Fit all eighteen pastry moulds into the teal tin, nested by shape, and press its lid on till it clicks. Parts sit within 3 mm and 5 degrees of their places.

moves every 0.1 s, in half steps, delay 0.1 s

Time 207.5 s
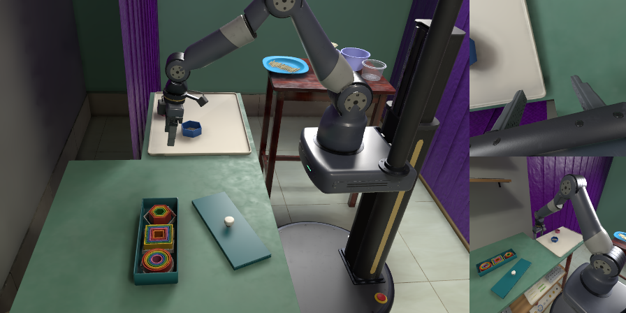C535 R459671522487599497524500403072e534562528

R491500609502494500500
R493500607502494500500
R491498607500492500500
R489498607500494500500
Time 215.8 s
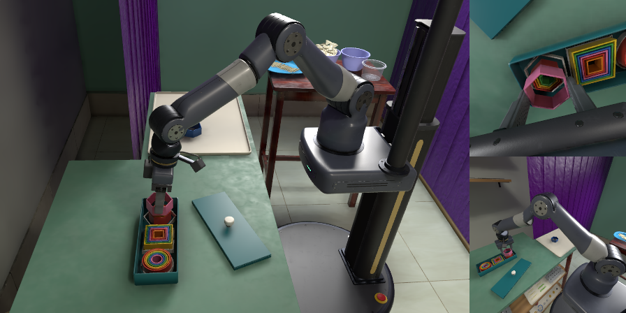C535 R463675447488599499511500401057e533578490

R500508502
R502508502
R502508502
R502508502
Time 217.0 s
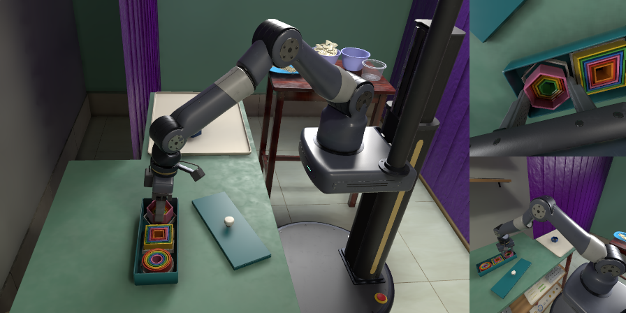C535 R463682447488599499511500401057e531581489

R502506502
R502506502
R500508502
R500506502
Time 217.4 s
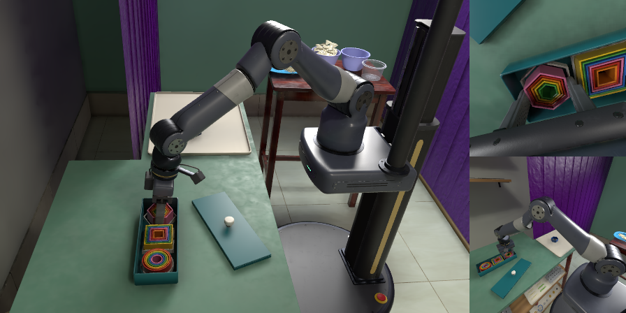C535 R463684447488599499511500401057e530582488

hold
hold
R502500502500500500510
R502500502500500500507
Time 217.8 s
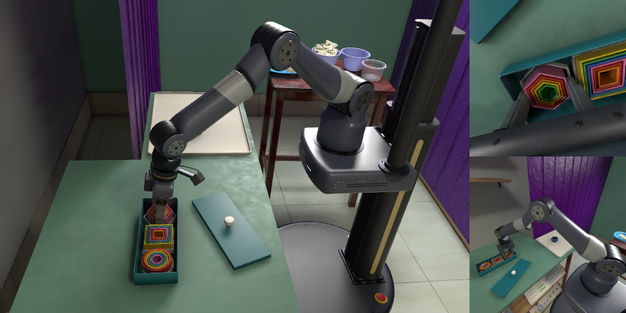C535 R463685447488599499511500401058e530583488

R502498502
hold
R502492502
R502480502
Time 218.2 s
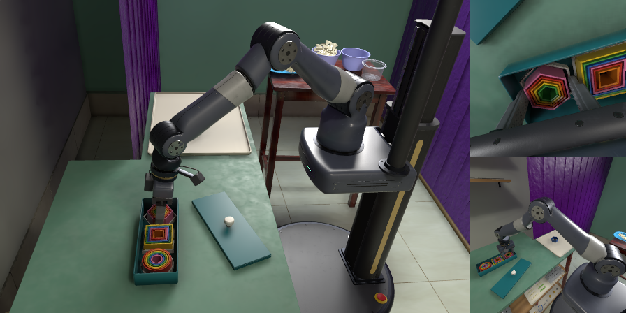C535 R463685447488599499511500401064e530583488

R500462502
R500442502
R501438516
R506456546
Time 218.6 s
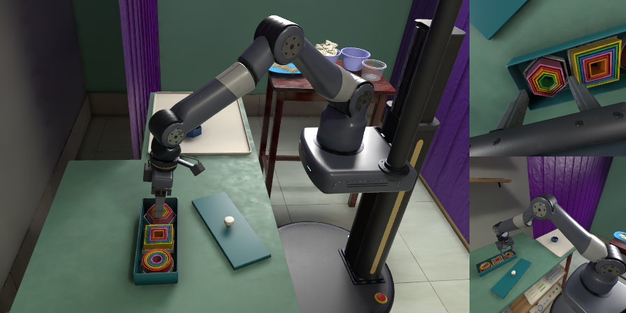C535 R463676448487599499512500401064e532579489

R510478573500502498516
R512488593500504498500
R511494605500508498500
R511496609500510496500
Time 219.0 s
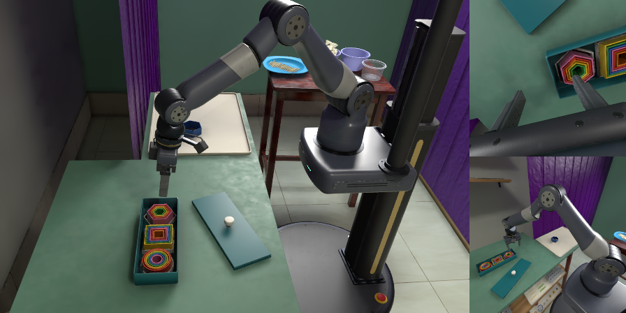C535 R464671465488599499509500400079e535571498

R513496607500510496500
R513498607500510496500
R513498607500510496500
R513498609502512496500
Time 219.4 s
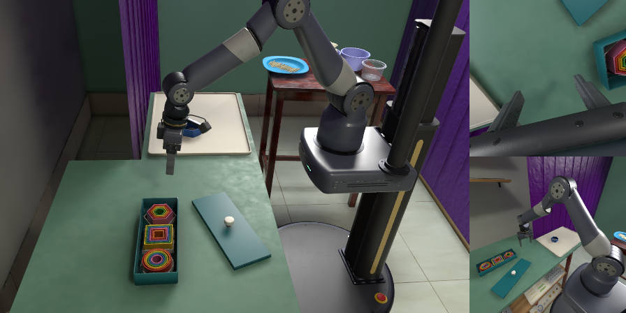C535 R466671489491600499501499400080e536564510

R513498607502514496500
R513498605500514496500
R513498607500514496500
R511498607502512496500
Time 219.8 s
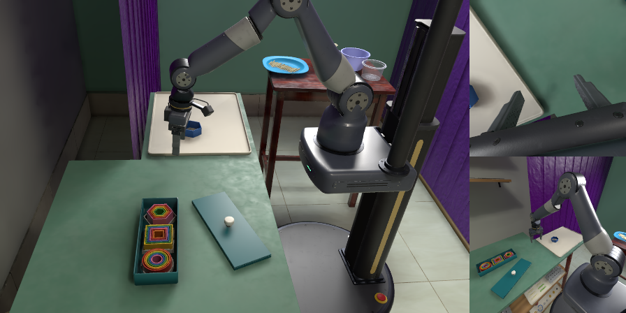C535 R469671512494600499491499400080e537561521

R511500607502512496500
R513500605500512496500
R513504605500512496500
R513510607502510496500
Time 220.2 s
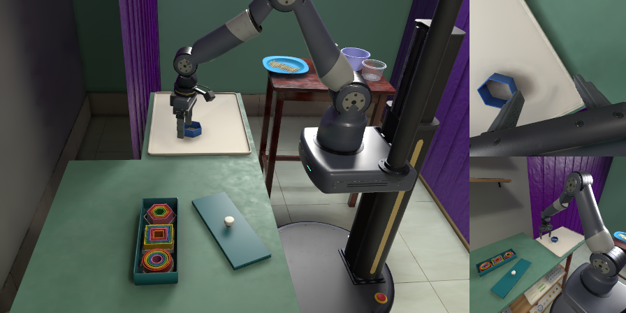C535 R470671536497600499482499402080e537560532

R512516599502508496500
R511522585500508498500
R507526564500506498500
R505522540502504500500
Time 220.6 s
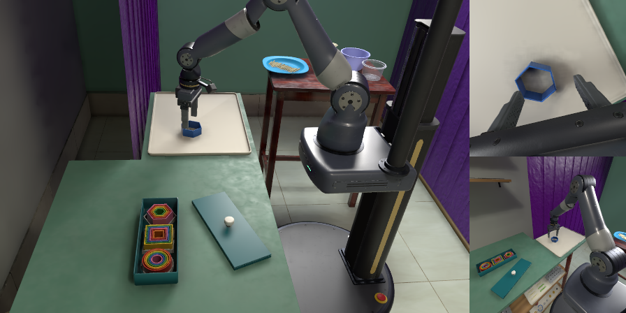C535 R472676556500600499475499403080e536562543

R504512520502502500500
R503504508
hold
hold
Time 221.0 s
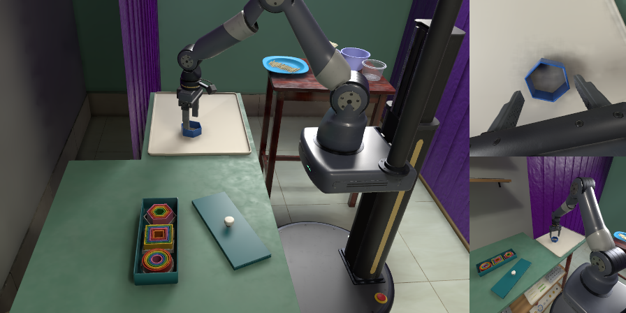C535 R473678560500600500474500403080e534564546

hold
hold
R502498498
hold
R502500498
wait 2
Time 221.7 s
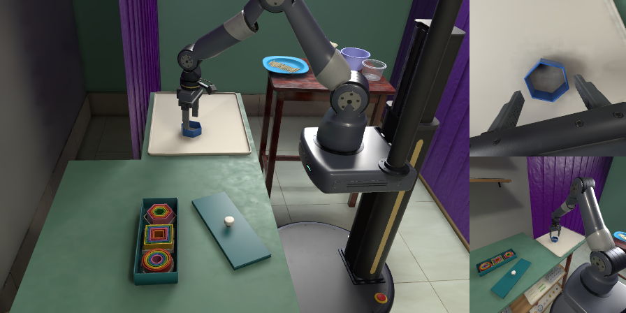C535 R473678560500600500474500403080e534564546

hold
R502506502
R504516502
R504524500
R502526500
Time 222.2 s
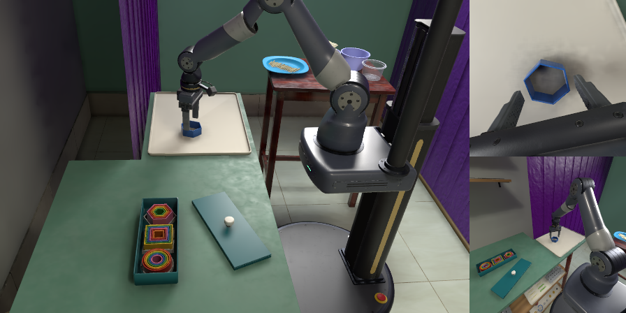C535 R473680560500600500474500403080e533565546

R502520500
R502512500
hold
R502500500500502500500
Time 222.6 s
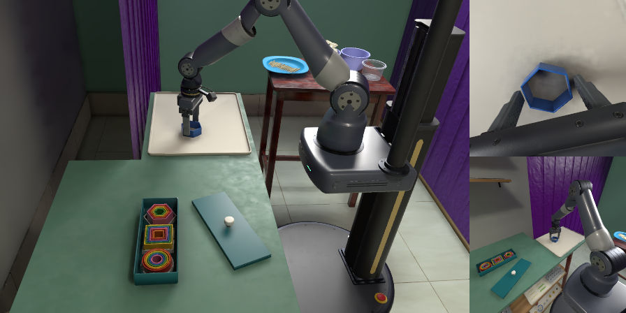C535 R473685560500600500474500403080e531567546

R502498500500502500482
hold
hold
hold
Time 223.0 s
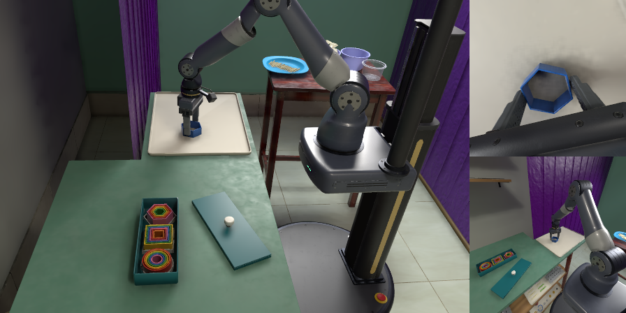C535 R473685560500600500473500404066e531567546

hold
R500488500500500500497
R500472500
R502452496
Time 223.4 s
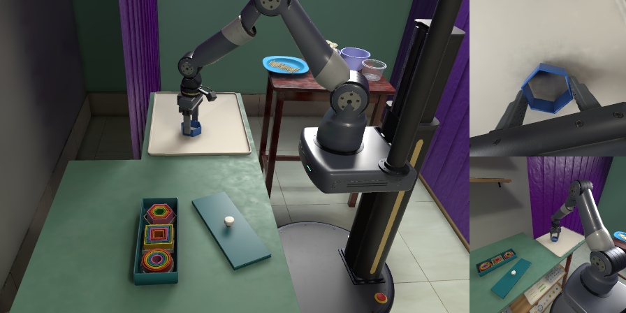C535 R473683560500600500473500404064e532567546

R501440484
R496446454500498500500
R492460422500496500500
R492476406500494500500
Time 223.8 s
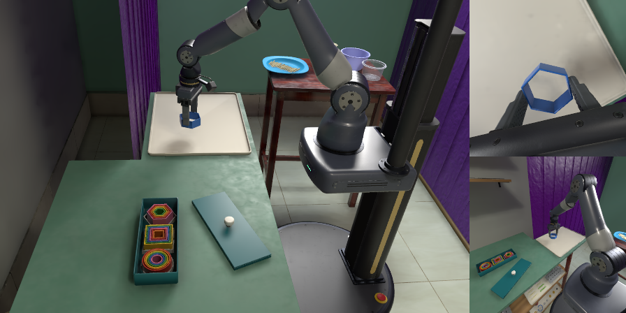C535 R473673555500600500474500403064e537561543

R492486400500492500500
R492494398498492500500
R490498397498492500500
R490500398500490500500
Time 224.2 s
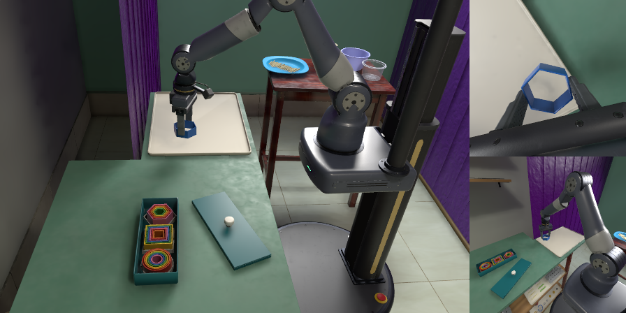C535 R471670530500600500480500402064e537560532

R492500396500488500500
R492498398498488500500
R492498400498488502500
R492500398498486500500
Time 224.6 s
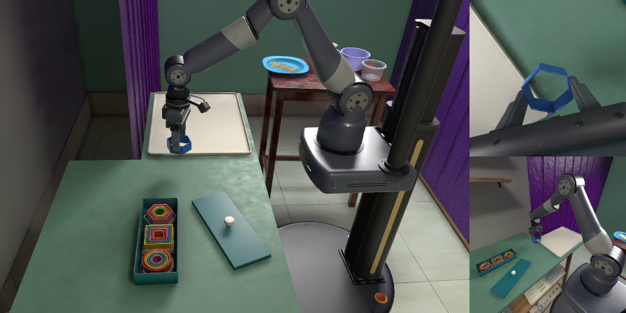C535 R468670507500600500489500401064e536562521

R492498398500486500500
R490498397500486500500
R492498398498488500500
R492500398498488500500
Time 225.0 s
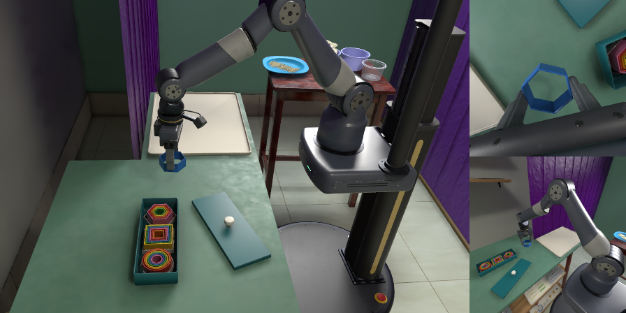C535 R466670484500600501499501400064e534566510

R490500398498488502500
R490506400498490500500
R492512402500492500500
R493518414500492500500
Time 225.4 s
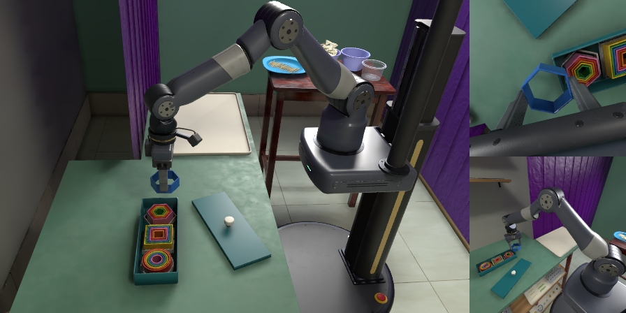C535 R464671462500600500507500400064e531574499

R494518430498494502500
R496516456498496502500
R500512476
R501504490
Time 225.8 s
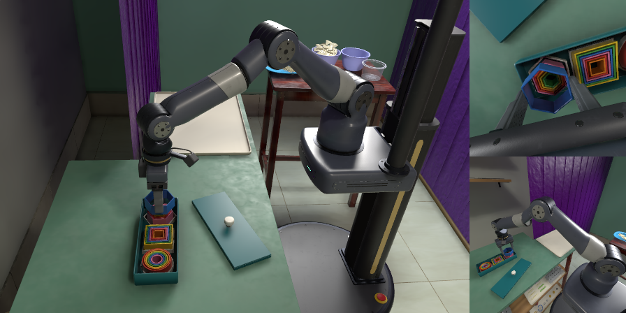C535 R463675448500600500511500401064e529583490

R502500498
hold
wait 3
R500496504
hold
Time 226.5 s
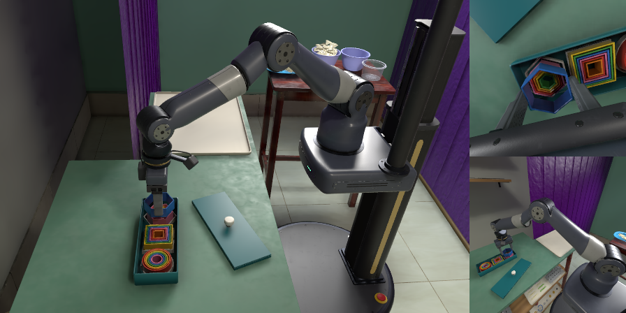C535 R463675447500600500511500401064e529584489

hold
hold
R502500504
R504504504
R504508504
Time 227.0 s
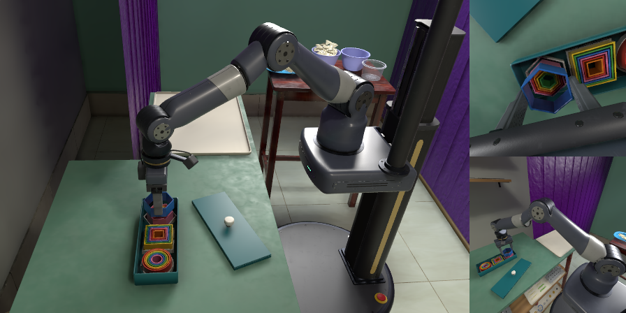C535 R463675447500600500511500401064e529584489

R502510502
R502510502
R502508502
R502508502
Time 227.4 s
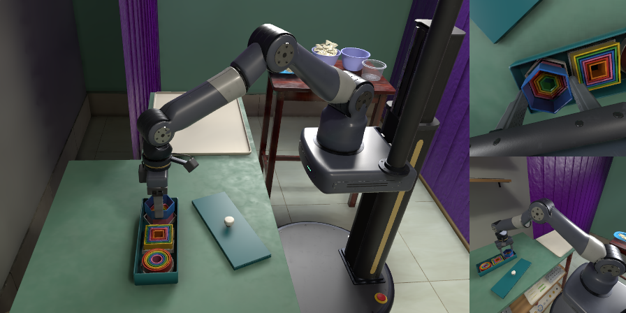C535 R464678447500600500511500401064e528584489

R502508502
R502508502
R502508502
R502510502
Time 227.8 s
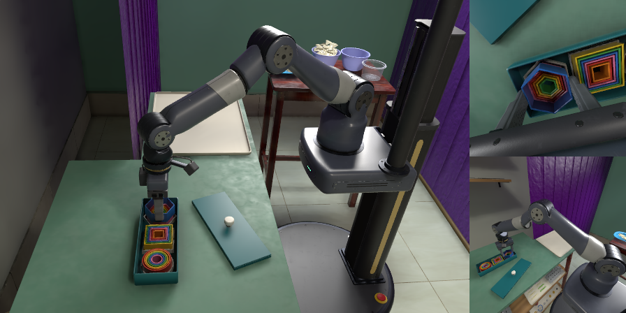C535 R464680447500600500511500401064e528585489

R500510502
R500510502
R502508502
R502508502500498500500
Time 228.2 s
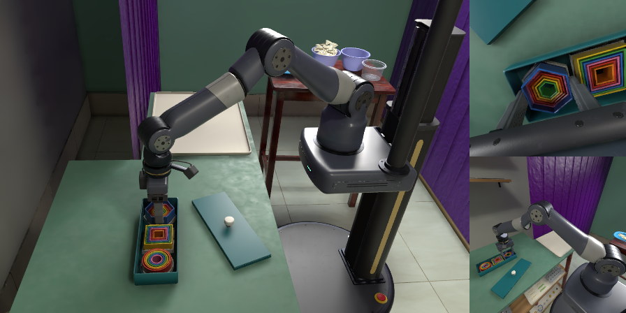C535 R463683447500600500511500401064e527587488

R502508502
R502506502
hold
hold
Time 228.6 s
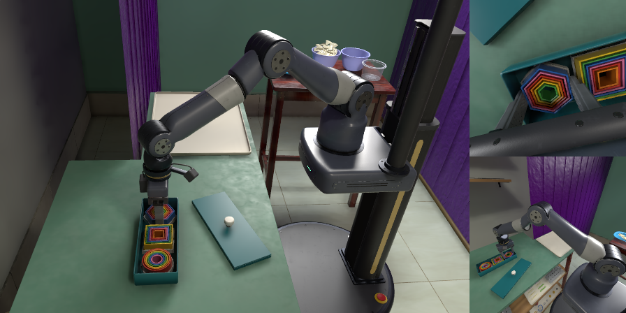C535 R464685447500600500512500401065e527588488

hold
R500500502500500500510
R500500502500500500504
R502492502
R502480504
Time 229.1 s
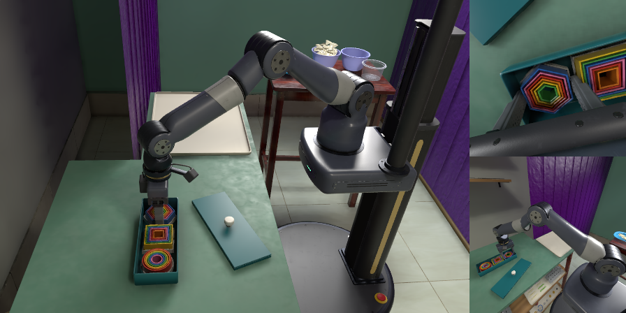C535 R463685447500600500512500401069e527588488

R502462502
R500444502
R512442501498500500477
R534458499500498500500
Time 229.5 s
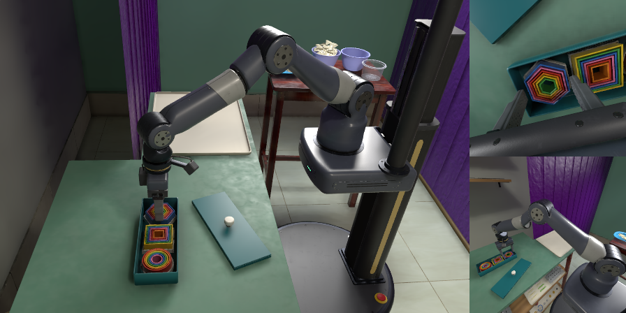C535 R464678447500600500512500401069e528585489

R562474493500492502500
R583484489500486502500
R596490490500484502500
R600496490498480502500
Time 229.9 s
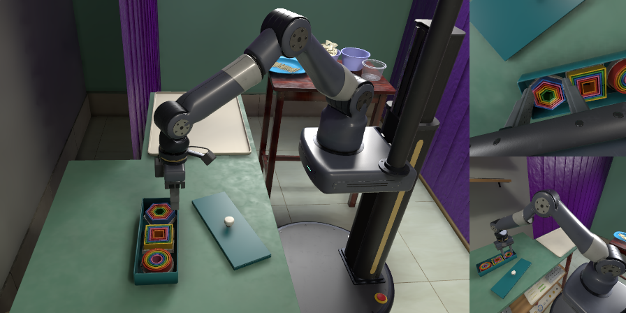C535 R476671446499600500518500402046e537573490

R598502490498478502500
R600510490500478502500
R590518491500478502500
R572524494498480500500
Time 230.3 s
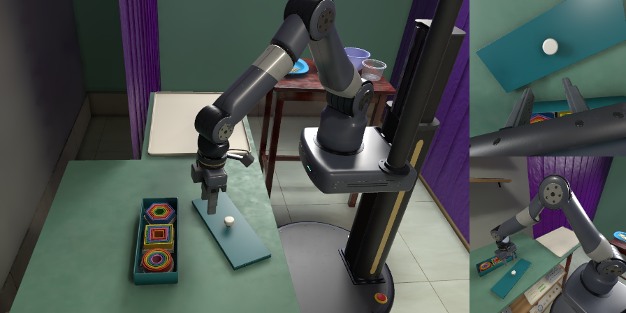C535 R495672444497600499531500405046e549563490

R554526496498484500500
R532520497500490500500
R516512501500494500500
hold
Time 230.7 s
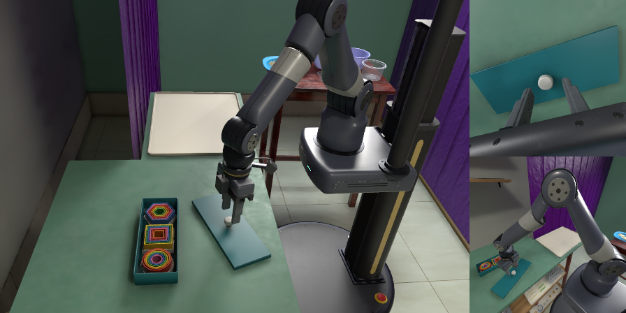C535 R509678442496600498544500410046e554561488

hold
hold
hold
R494508504
R489518507
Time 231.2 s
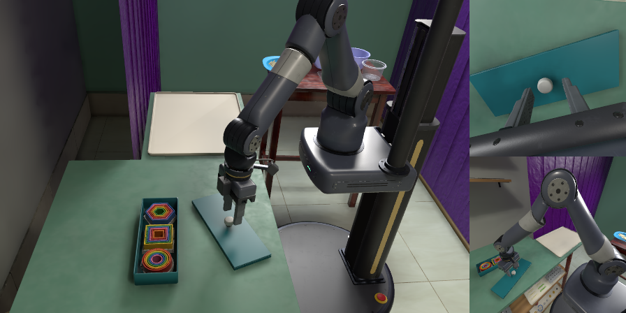C535 R510679442496600498546500411046e554561488

R493528507
R498532504
R500526502
R500516502
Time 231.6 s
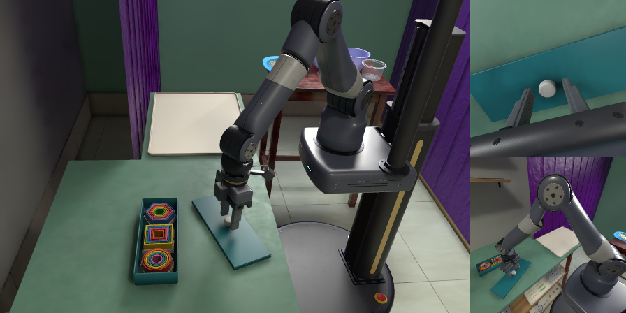C535 R509685443496600498546500411046e551565486

hold
hold
R502498502500500500467
hold
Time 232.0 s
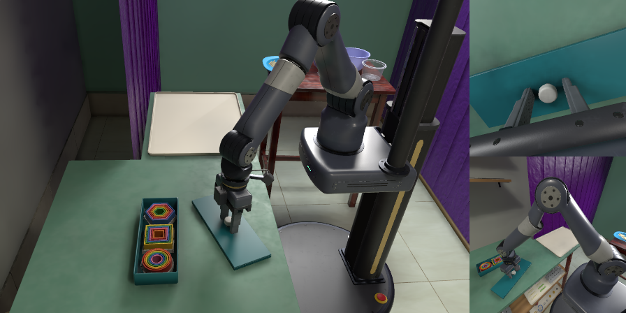C535 R508687443496600498545500411046e550566485

hold
hold
hold
hold
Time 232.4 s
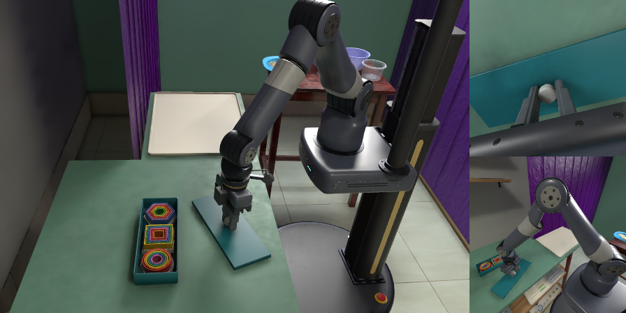C535 R509687443496600498545500411025e550566485

R500496502
R500488502
R500472500
R500450500
R496434500
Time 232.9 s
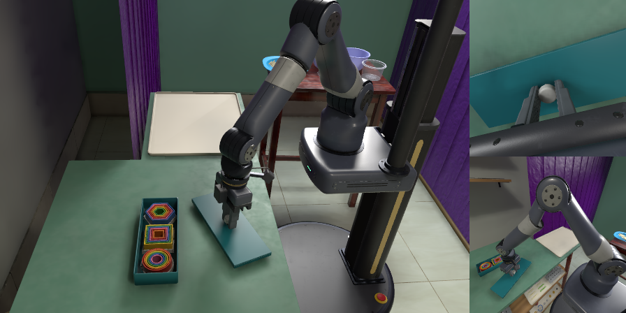C535 R508684443496600498545500411025e551564486

R475438494500504500500
R449450486500506498500
R426468478500510498500
R412482475500516498500
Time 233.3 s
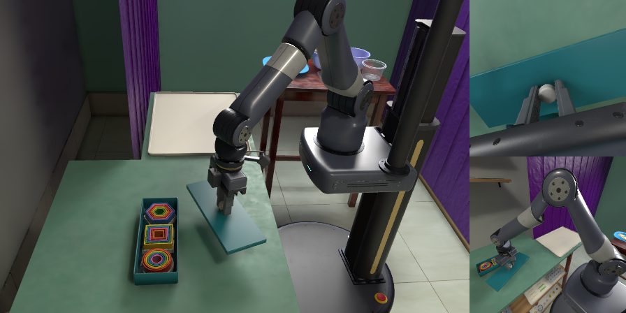C535 R503671441497600498543500410025e552562489

R406492474500520496500
R406498474498522496500
R408502473498522498500
R406506474500522498500
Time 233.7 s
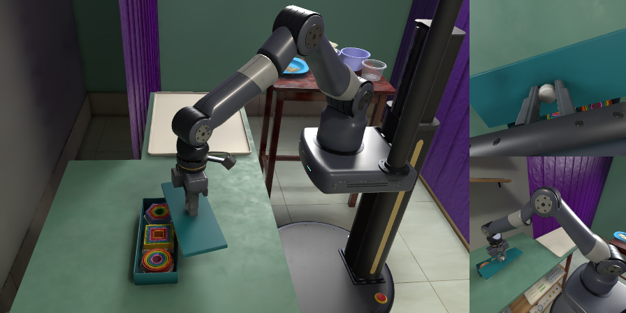C535 R483669435500600499530499405025e540574485

R420510476500520496500
R436512481498516498500
R455510486498512500500
R473508492498508500500
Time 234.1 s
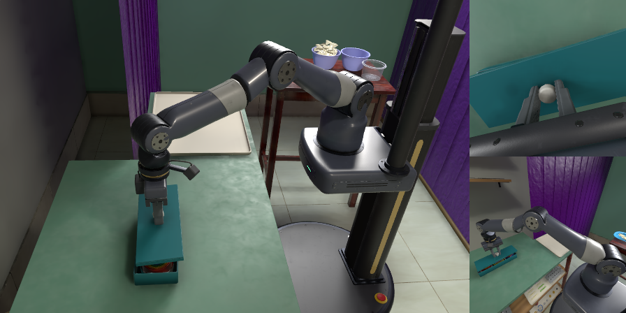C535 R465672429503600498516498401025e528594480

hold
R498498500500502500500
hold
R502498502
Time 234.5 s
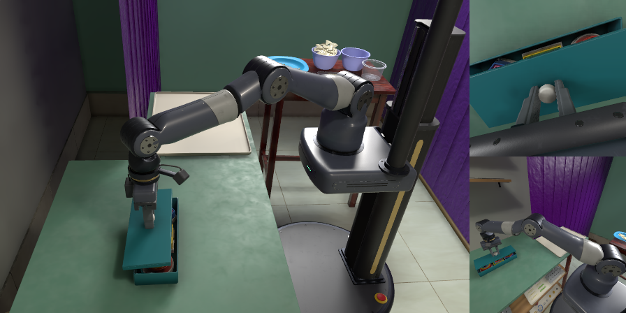C535 R461673428503600498512498401025e526601479

hold
R506498504
R510500505500500502500
R512500505
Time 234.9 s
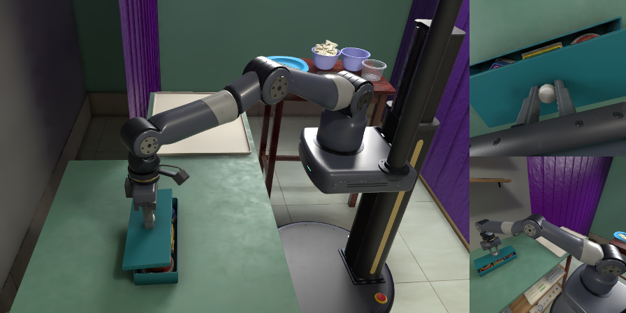C535 R461673428503600498511498401025e526601479

R510500505
R508502505
R508502503
R508504501
